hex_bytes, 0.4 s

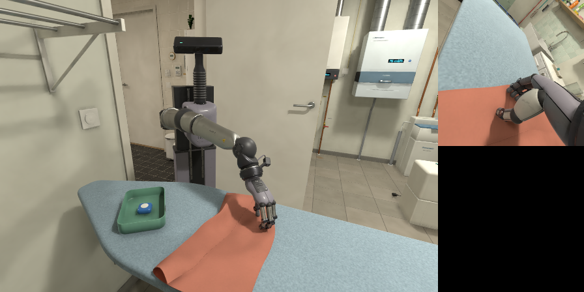R 127 386 486, 0 100 0, 41 0 -91, 36, tips 13 15 104, 18 64 105, 3 64 105, -10 63 102. Camera 1279, 0 33 94, 100 -1 0

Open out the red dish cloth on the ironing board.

88E7C280280280985293C8017F480D7FB7EE8028037EE7FE80081B800
